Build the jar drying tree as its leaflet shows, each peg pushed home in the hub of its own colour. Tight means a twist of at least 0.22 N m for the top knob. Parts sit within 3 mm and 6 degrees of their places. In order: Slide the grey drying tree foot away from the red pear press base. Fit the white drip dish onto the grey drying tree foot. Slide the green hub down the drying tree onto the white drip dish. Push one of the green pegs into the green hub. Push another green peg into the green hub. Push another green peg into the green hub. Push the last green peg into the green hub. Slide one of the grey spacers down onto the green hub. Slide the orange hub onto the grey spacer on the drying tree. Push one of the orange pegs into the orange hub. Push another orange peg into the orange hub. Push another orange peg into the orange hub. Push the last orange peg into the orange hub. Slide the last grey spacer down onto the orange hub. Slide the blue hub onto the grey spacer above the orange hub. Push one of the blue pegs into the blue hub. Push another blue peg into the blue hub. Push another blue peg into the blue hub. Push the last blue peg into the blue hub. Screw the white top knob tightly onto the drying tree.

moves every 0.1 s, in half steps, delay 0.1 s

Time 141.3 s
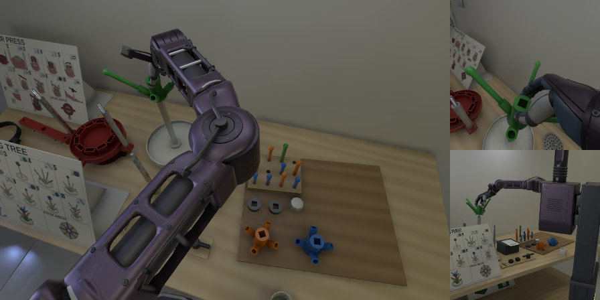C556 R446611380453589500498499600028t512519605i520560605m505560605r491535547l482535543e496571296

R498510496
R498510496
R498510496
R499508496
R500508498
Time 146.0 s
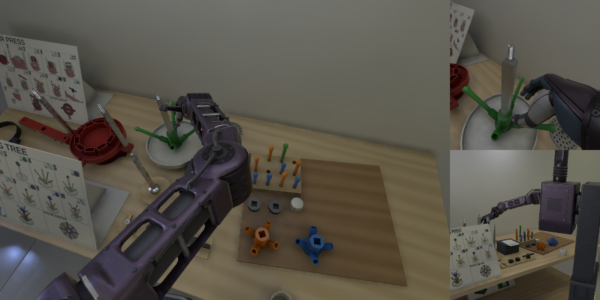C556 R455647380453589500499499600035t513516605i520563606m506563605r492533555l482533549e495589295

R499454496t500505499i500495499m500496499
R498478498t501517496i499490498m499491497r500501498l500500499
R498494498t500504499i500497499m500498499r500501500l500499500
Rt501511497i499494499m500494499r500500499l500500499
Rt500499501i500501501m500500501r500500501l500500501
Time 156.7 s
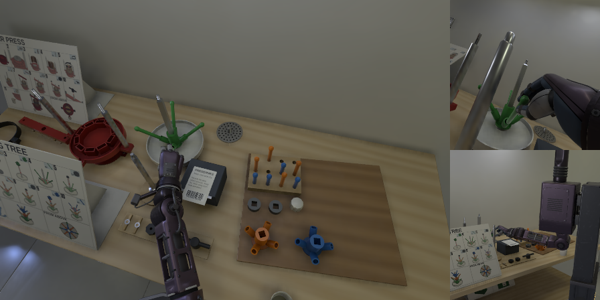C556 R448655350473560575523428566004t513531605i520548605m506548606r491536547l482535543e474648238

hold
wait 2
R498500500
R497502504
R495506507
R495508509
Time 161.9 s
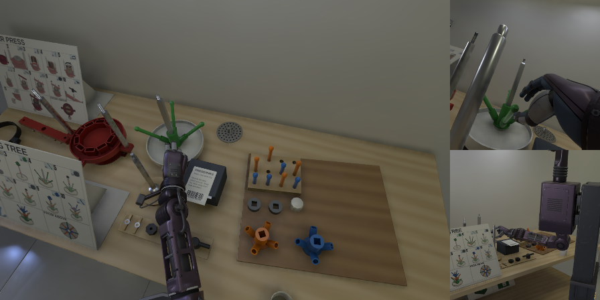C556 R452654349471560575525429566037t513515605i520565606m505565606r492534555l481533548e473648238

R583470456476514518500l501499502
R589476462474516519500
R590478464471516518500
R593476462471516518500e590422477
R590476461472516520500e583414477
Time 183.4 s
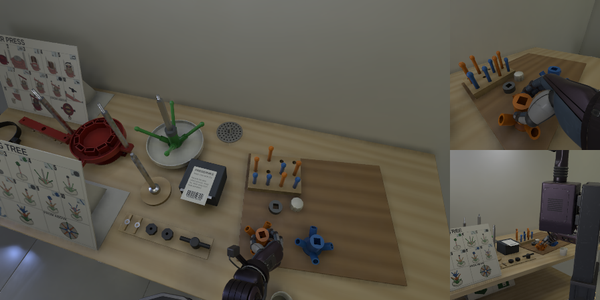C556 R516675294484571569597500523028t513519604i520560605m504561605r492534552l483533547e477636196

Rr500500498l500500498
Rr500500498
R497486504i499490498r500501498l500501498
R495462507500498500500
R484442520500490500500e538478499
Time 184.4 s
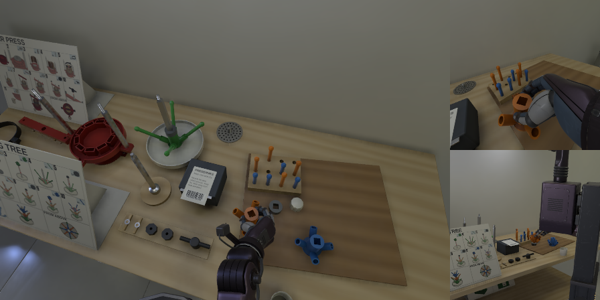C556 R507659305472571565592500540029t512518604i520559605m505560605r492535548l482535543e490630200

R442434576501466497500m500484494
R441436574499466498500e570462580
R441436574500464500500e569454587
R442436576500464500500e563448593
R443436575502466499500e552444597
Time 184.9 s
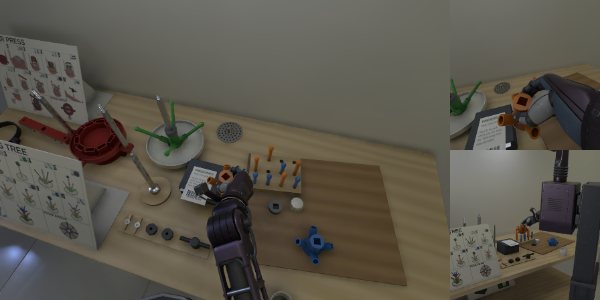C556 R492642324455572553575499566028t512518604i521559605m506560605r492536547l482535543e508622220

R440434577502466499500
R439436575500466500500
R439436575500466500500
R443440571500468500500
R453448560502472499500
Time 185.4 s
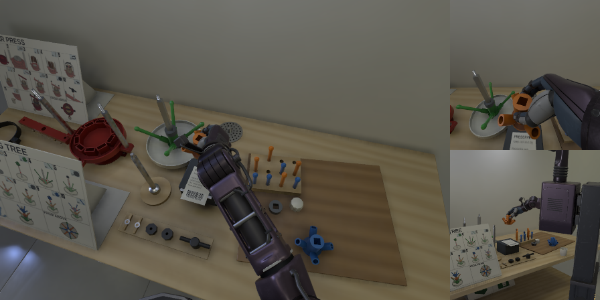C556 R476626343441572537552499585028t512518604i521559605m506560605r492536547l482535543e519605246

R463454553502476499500e496454566
R462458555502476499500e472514568
R450460567501472502500e450548583
R439462575501468502500e435546596
R433462581502464499500e421530608
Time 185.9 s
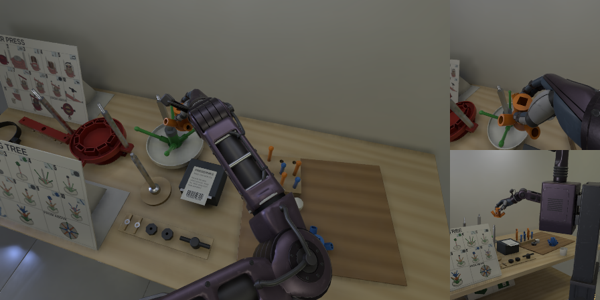C556 R466615358435572522530498595028t512518604i521559605m506560605r492536547l482535543e515600266

R429462583502462499500
R429464583502462499500
R436474575502466499500
R456502548502478499500
R478522522502490499500
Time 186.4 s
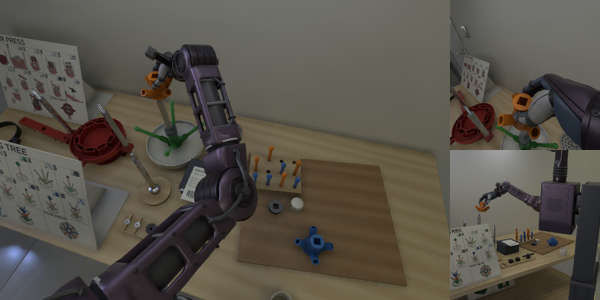C556 R449606378431573500498498600028t512518604i521559605m506560605r492536547l482535543e492601293

R493520504
hold
hold
hold
hold
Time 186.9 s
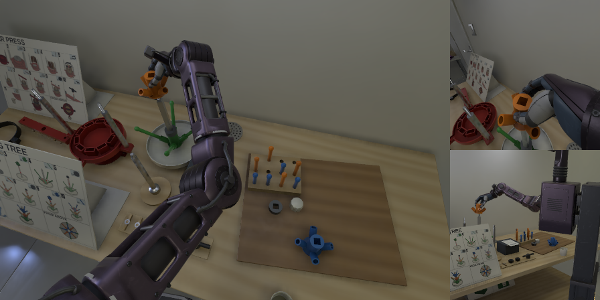C556 R446610381432573497493498600028t512518604i521559605m506560605r492536547l482535543e488601296

Rt504530489
hold
hold
hold
hold
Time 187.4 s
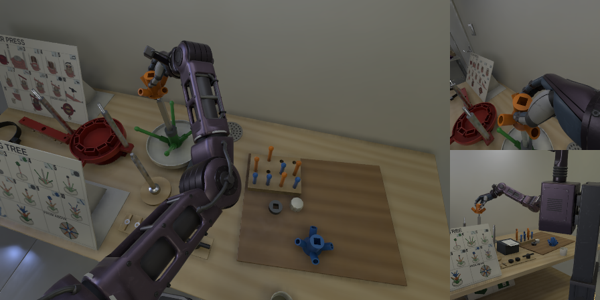C556 R446610381432573497493498600028t512518604i521559605m506560605r492536547l482535543e488601296

R499496494
hold
R499496494
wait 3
R498500497
R498502497499502498500
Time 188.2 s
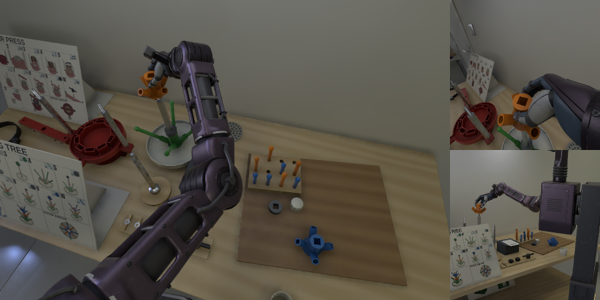C556 R446610381432573497493498600028t513518604i521559605m506560605r492536547l482535543e488601296

R498502497498502497500
R498502497497502495500
R498502497
R498502497498502497500
R498504497500502496500
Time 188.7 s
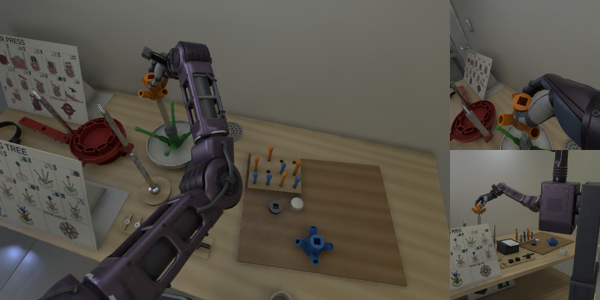C556 R446611380433575497495500600028t513518604i521559605m506560605r492536547l482535543e488601296

R498504497500502496500
R498506497498502497500
R498508497
R498510497
R498510497
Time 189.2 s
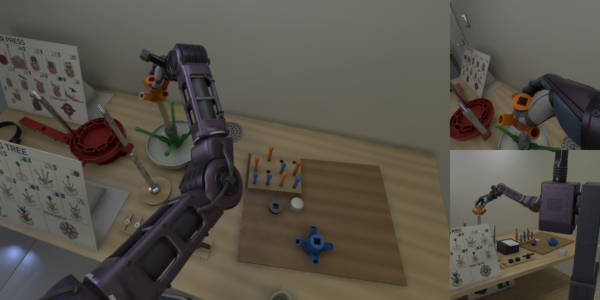C556 R446613380435576497496501600028t513518604i521559605m506560605r492536547l482535543e488601296

R498510497
R498510497
R499510498
R499510498
R498510497
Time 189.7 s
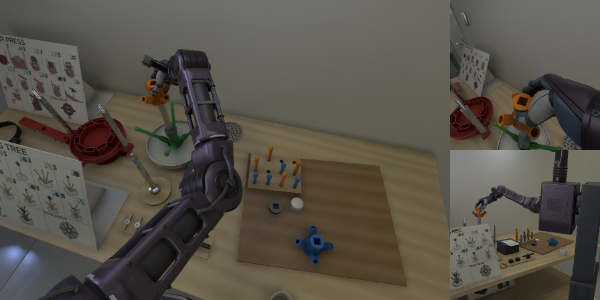C556 R446616380435576497496501600028t513518604i521559605m506560605r492536547l482535543e488603295

R498510497
R498510497
R498510497
hold
hold
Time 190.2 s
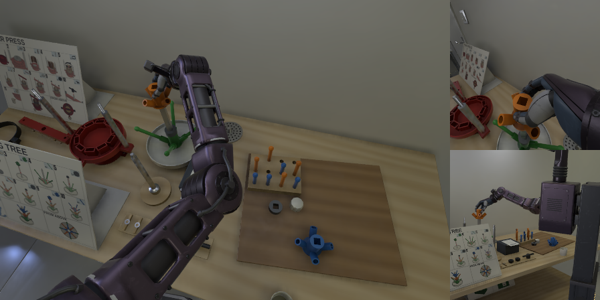C556 R446619380435576497496501600028t512519604i521559605m506560605r492536547l482535543e488604295

hold
R498512497
R499528498
R499548498
R498562497t505530489
R498570497
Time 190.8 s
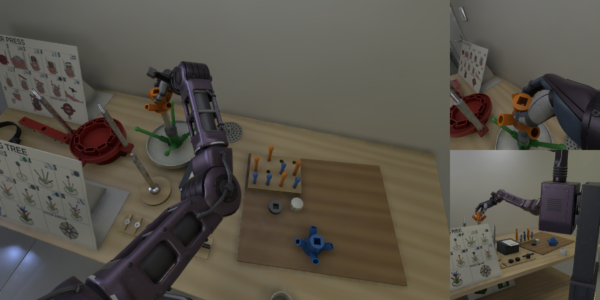C556 R446625380435576497496501600028t513518604i521559605m506560605r492536547l482535543e487607294

R498574497
R498576497
R498572497
R498560497
R498544497
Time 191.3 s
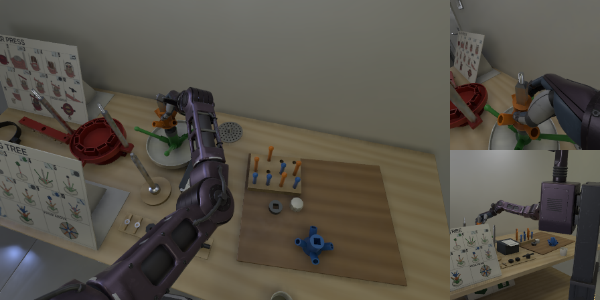C556 R446644380435576497496501600028t513519604i521559605m506560605r492536547l482535543e484614292

R498520497
hold
R498498497
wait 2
Rt502516496i499493498m499491497
Rt501500500i500499500m500499500
Rt500498500i500502500m500502500
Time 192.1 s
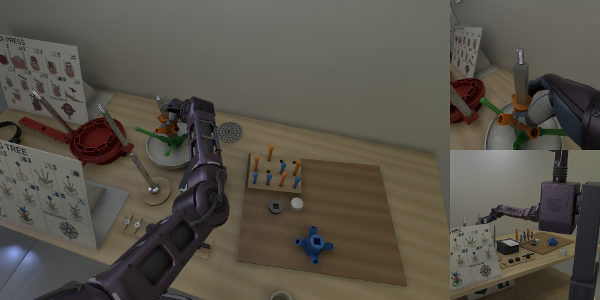C556 R446650380435576497496501600029t513518604i521559605m506561605r492536547l482535543e482616292

Rt500496500i500504500m500504500
Rt500493500i500507500m500507500r500500501l500500501
Rt500495500i499506500r500497503l501498502
Rt500498500i499503500m500502500r500498505l500498504
Rr500499503l500499503
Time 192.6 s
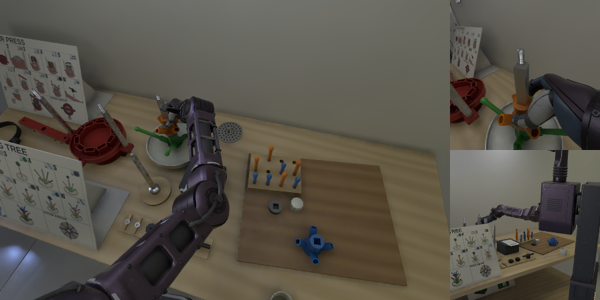C556 R446650380435576497496501600042t513512605i521566605m506567606r492535548l482535544e482616292

R508490498t500495500i500506500m500504500r500500502l500500502
R522472499r500500502l500501503
R543456499501502497500t500506500i500495500m500494500r500500504l501499504
R564448496500508496500t500511500i500488500m499488500
R576464492500516491500t500511500
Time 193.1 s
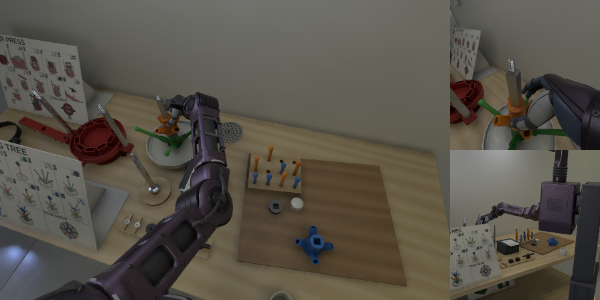C556 R451645381436577497497501600049t513509605i520570606m506570606r492534553l482533549e485614292

R578494488497524486500t500508499i499497500m500496499l500500499
R575520486495528482500t500503500i500498500m500498500l500501500e542492469
R573530487496532481500t500508498i499494499m500495498l500500499e540494469
R573532487496532481500t500498500i500499500m500499500l500500501
R572532485496532481500t500499500
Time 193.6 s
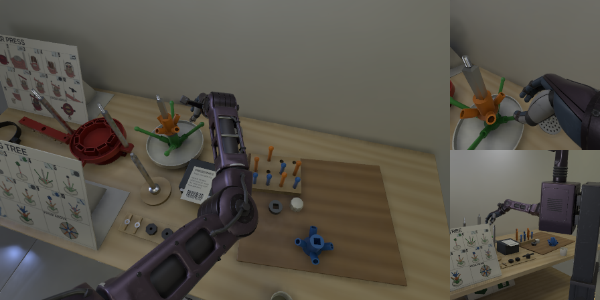C556 R471645379446584508518503598024t513521604i520558605m505558605r492534555l482533550e496610285

R570532486496532481500i500502500
R567530488496530481500
R559526490496526484500
R543520492498520488500
R527512494500512491500
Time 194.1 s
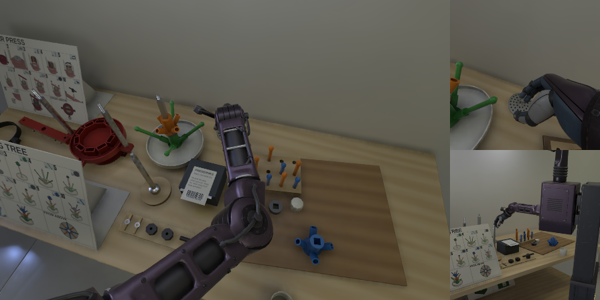C556 R489653376463591517544501590025t513520604i520558605m505558605r492534555l482533550e500610280

hold
R501500497499502498500
hold
hold
B500500499
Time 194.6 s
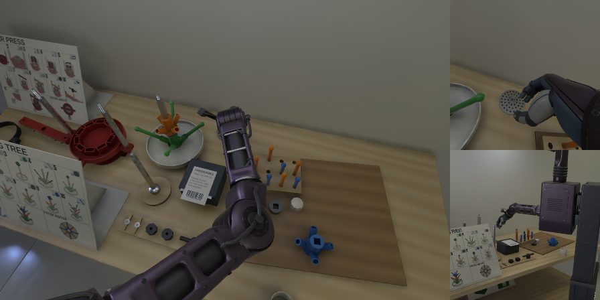C556 R493655376467593518549500587025t513520604i520558605m505558605r492534555l482533550e501611279

B499497490
B496491473
B493485455
B491481443
B491480439
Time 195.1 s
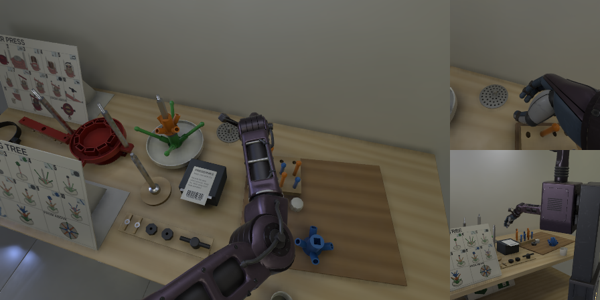C556 R513655367469593521557500582025t513520604i520558605m505558605r492534555l482533550e509611272

B491481440
B492485451
B495490467
B498495485
hold
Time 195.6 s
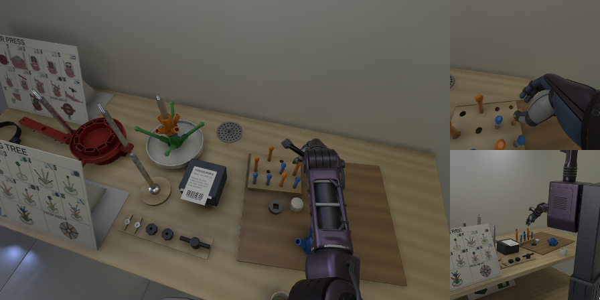C556 R548655344473593527570500571025t513520604i520558605m505558605r492534555l482533550e529611250

hold
hold
R500498497
hold
hold
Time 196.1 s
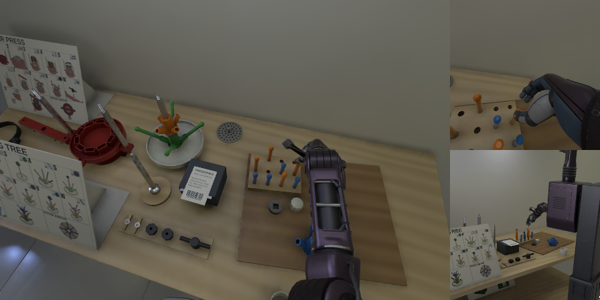C556 R548655344473593526570500571025t513520604i520558605m505558605r492534555l482533550e529611249

hold
R499514499
R500532500
R499546499
R497548500
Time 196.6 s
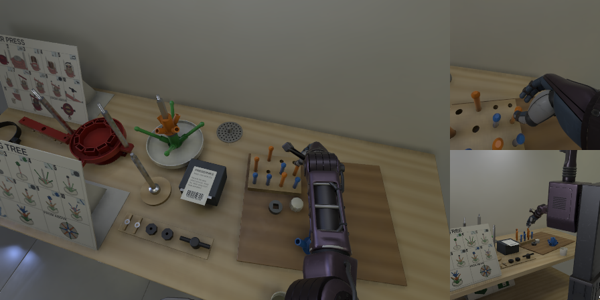C556 R548659344473593526570500571025t513520604i520558605m505558605r492534555l482533550e529612250

R497540500
R497530500
R499514499
hold
hold
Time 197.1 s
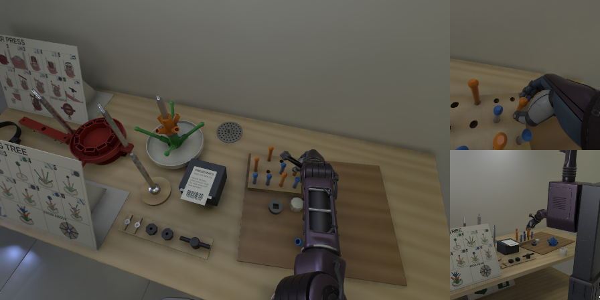C556 R548667344473593526570500571025t513520604i520558605m505558605r492534555l482533550e525615252

Rt500504500i500496500m500495500
hold
Rt500504500i500496500m500495500
Rt500503500i500496500m500495500
Rt500503500i500496500m500495500
Rt500503500i500496500m500495500
